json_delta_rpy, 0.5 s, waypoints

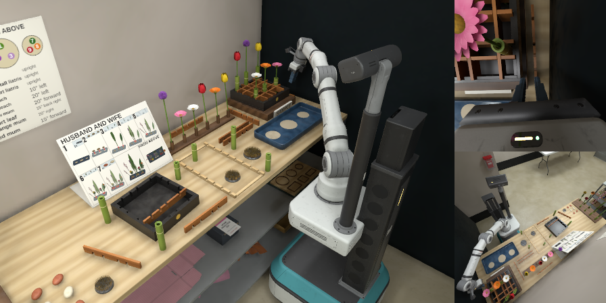R 615 -475 131, 26 2 -97, 5 -100 0, 18. Base. Camera -427 1200 1034, 55 -59 -58, -74 -67 -2

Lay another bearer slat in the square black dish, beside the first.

{"arm": {"position": {"x": 3.6, "y": -16.2, "z": -53.4}, "rotation": {"roll": -0.6, "pitch": -0.2, "yaw": -1.5}}, "base": {"forward": 0.2, "left": 0.0, "turn_left": 0.0}}
